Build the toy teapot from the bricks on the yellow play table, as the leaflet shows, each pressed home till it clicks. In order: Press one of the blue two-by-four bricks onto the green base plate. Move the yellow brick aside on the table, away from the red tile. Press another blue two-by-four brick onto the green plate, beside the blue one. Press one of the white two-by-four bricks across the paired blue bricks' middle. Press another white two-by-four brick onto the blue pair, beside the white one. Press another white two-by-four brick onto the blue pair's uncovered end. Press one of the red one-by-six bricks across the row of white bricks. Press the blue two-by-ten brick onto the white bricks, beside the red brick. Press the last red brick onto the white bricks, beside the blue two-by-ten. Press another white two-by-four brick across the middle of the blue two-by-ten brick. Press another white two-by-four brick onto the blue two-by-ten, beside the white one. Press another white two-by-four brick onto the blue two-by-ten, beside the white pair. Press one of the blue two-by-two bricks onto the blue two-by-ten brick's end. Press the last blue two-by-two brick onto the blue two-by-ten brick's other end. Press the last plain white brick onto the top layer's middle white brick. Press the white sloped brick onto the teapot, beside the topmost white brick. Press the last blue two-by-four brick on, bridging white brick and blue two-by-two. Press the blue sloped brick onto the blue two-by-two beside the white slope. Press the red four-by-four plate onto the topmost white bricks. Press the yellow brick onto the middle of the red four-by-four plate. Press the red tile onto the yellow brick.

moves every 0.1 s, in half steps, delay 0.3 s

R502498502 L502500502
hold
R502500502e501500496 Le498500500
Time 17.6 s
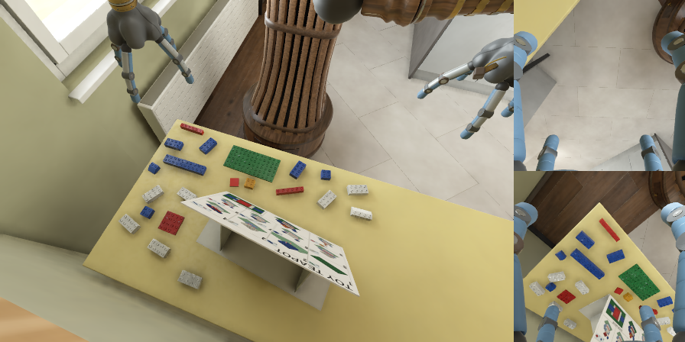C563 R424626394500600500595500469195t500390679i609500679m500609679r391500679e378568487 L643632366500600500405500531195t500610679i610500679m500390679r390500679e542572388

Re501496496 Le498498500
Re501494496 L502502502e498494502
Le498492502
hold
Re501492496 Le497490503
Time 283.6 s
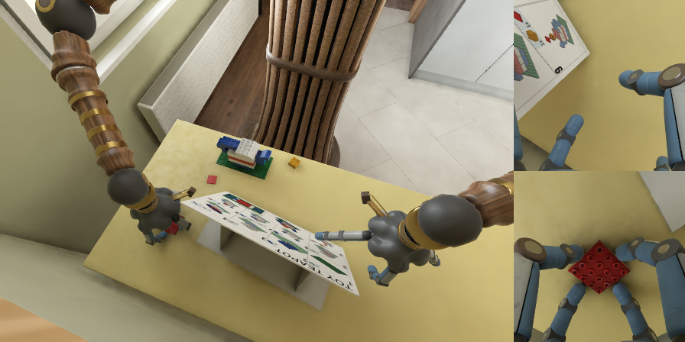C563 R428695301500600500464500407060t500460679i541500679m500540679r459500679e391584390 L574668274500600500523500597076t500548679i645500659m500452678r354500658e666573318

Rt500504497i494500496m500492495r506500496
Rt500509498i489500497m500487496r511500497
R501498504t500508498r511500497
R501490504
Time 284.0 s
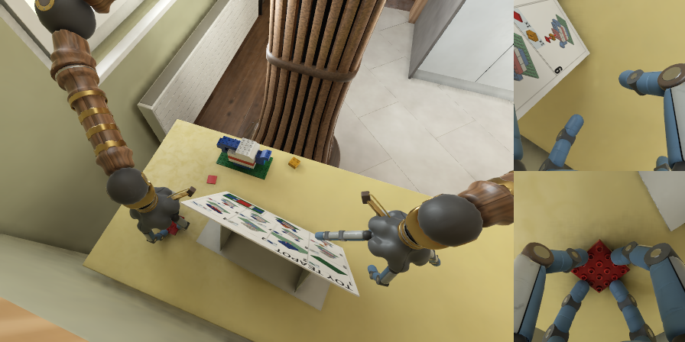C563 R427695301500600500464500407049t500466679i534500678m500535679r466500678e391584390 L574668274500600500523500597076t500548679i645500659m500452678r354500658e666573318

R499476504
R497462505
R494450510
R494440514e482466509
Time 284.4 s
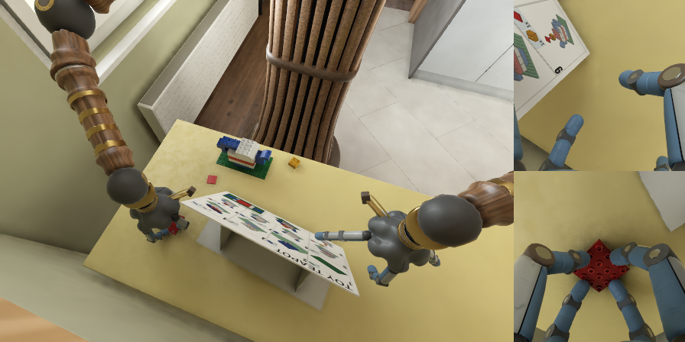C563 R428694301500600500464500407044t500469678i533499679m500533679r466500679e391584390 L574669274500600500523500597076t500548679i645500659m500452678r354500658e666573318

R491428519e478458512
R489416522e476454519
R494410531t500505498i491501496m500491496r509500496e475452523
R507410540e476452525
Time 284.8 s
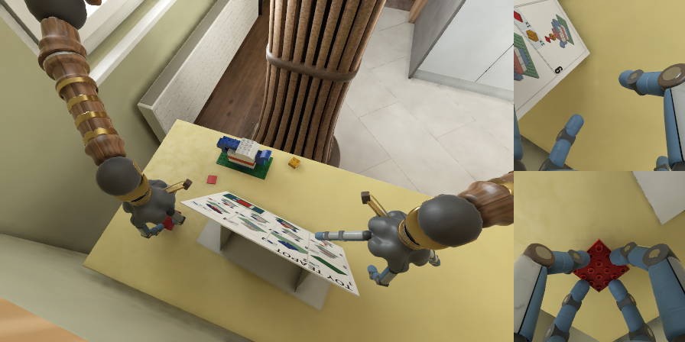C563 R427684303500600500464500407044t500469679i533499679m500533680r466500679e387578393 L574668274500600500523500597076t500548679i645500659m500452678r354500658e666573318

R527420551e479464529
R546438562e484474525
R564458565e490486517
R575476566e497494505
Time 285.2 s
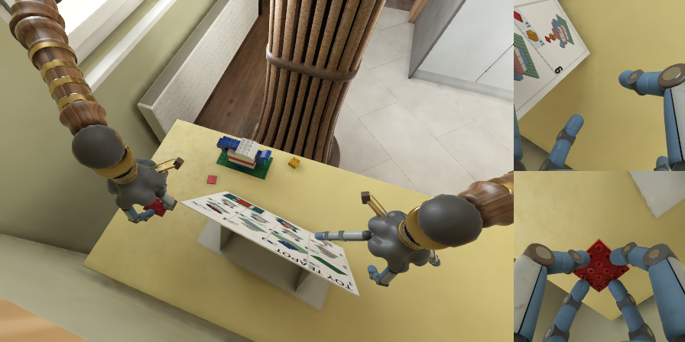C563 R426664309500600499464499407044t500469679i533500679m500533679r466500679e381567400 L574668274500600500523500597076t500548679i645500659m500452678r354500658e666573318

R581488567e500504500
R583496566e503510495
R583500566e507514488
R583500566
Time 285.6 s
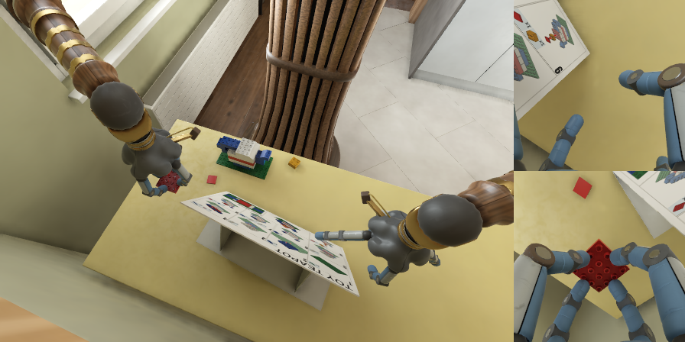C563 R439654323499600499464499407044t500469679i533500679m500533679r467500679e378562405 L574668274500600500523500597076t500548679i645500659m500452678r354500658e666573318

R584500564
R584502564
R582506564e520528467
R580512565e523532464
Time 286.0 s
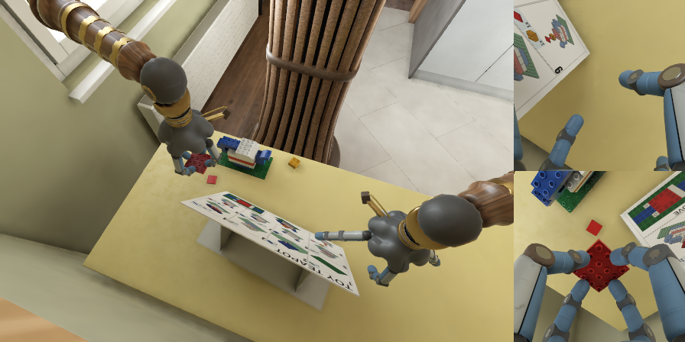C563 R457654337499600499464499407044t500469679i533500679m500533679r467500679e379565404 L574668274500600500523500597076t500548679i645500659m500452678r354500658e666573318

R575524560e528544467
R564540553501500498500e530550475
R546546537
R524542520
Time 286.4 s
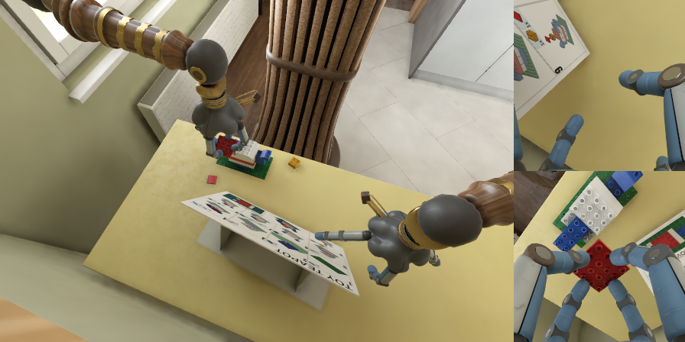C563 R476655351499600499464499407044t500469679i533500679m500533679r467500679e384572397 L574668274500600500523500597076t500548679i645500659m500452678r354500658e666573318

R509528510
R502512506
hold
hold
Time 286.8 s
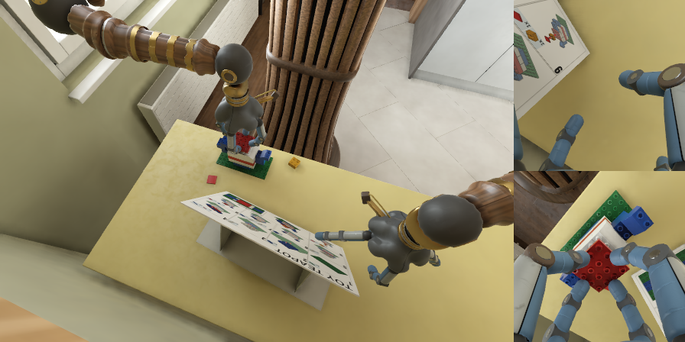C563 R486665359500600500464500407044t500469679i533500679m500533679r467500679e389582393 L574668274500600500523500597076t500548679i645500659m500452678r354500658e666573318

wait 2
R500504500
R499508498500498500500
R500508500
R499506502
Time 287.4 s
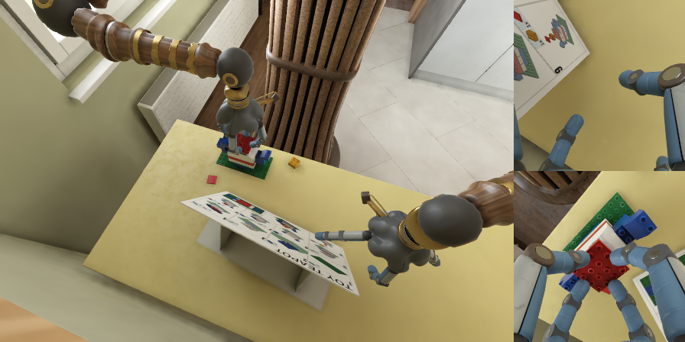C563 R487666359500600500464500407044t500469679i533500679m500533679r467500679e389583394 L574668274500600500523500597076t500548679i645500659m500452678r354500658e666573318

hold
R496502501
R498502501
R502502501
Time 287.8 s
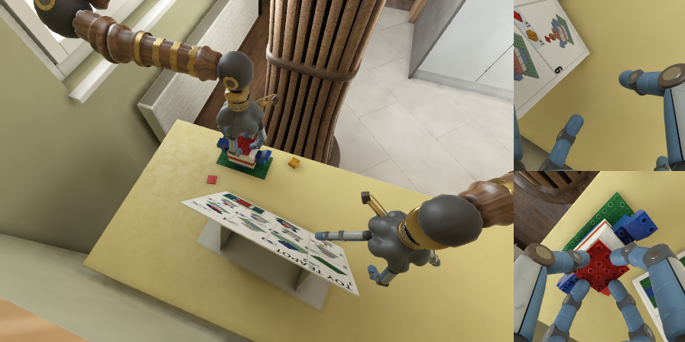C563 R487668359500600500465500406044t500469679i533500679m500533679r467500679e390583394 L574668274500600500523500597076t500548679i645500659m500452678r354500658e666573318

R503502503
R502502506
R500502508500500500500
R496502507
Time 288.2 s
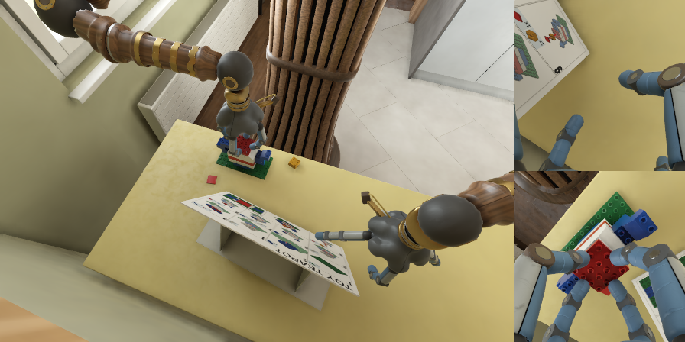C563 R487668359500600500465500406044t500469679i533500679m500533679r467500679e390584393 L574668274500600500523500597076t500548679i645500659m500452678r354500658e666573318

R494502502
R496502499
R500504500
R501508502
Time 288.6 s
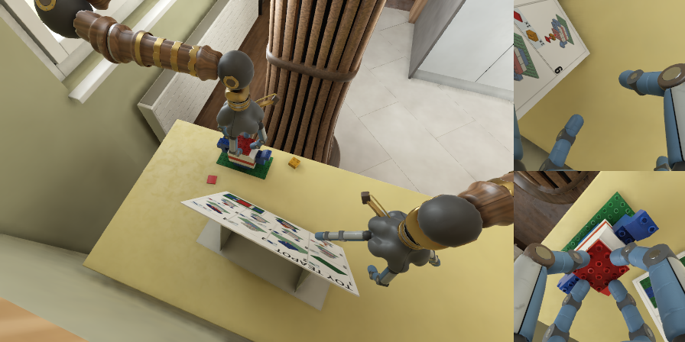C563 R487668359500600500465500406044t500469679i533500679m500533679r467500679e389584394 L574669274500600500523500597076t500548679i645500659m500452678r354500658e666573318

R501518502
R501530502e506510498
R501538502e506512498
R501538502
